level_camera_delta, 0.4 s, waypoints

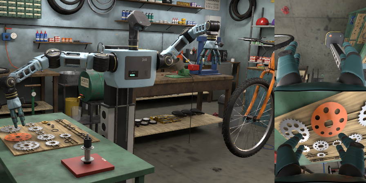R -607 483 1660, 23 97 8, -32 0 95, 91, tips 19 -53 131, 19 54 132, -19 54 132, -19 -54 132. L 453 150 1979, 0 100 0, -82 0 -57, 112, tips 19 66 131, 19 -66 131, -19 -66 131, -19 66 131. Base. Camera 595, 1 17 98, 100 -4 0

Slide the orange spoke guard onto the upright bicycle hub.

R499500500500500500465t500519500i500482500m500482500r500518500 L500500499 B500500501
